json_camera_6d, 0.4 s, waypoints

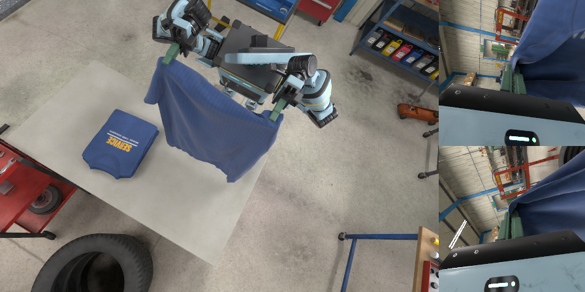R -161 -258 669, -44 87 -23, -7 23 97, 3. L 157 -83 645, -51 82 -25, -8 24 97, 3. Base. Camera 2043, 15 -38 -91
{"right": {"position": [-0.161, -0.258, 0.669], "rotation": [-0.898, -0.438, 0.042, -0.066, 0.229, 0.971], "gripper": 0.003}, "left": {"position": [0.157, -0.083, 0.645], "rotation": [-0.854, -0.518, 0.058, -0.080, 0.239, 0.968], "gripper": 0.003}, "base": [0.000, 0.000, 0.000]}

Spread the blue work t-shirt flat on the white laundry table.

{"right": {"position": [-0.160, -0.258, 0.668], "rotation": [-0.898, -0.438, 0.042, -0.067, 0.231, 0.971], "gripper": 0.005}, "left": {"position": [0.158, -0.083, 0.645], "rotation": [-0.854, -0.517, 0.059, -0.079, 0.241, 0.967], "gripper": 0.001}, "base": [0.000, 0.000, 0.000]}
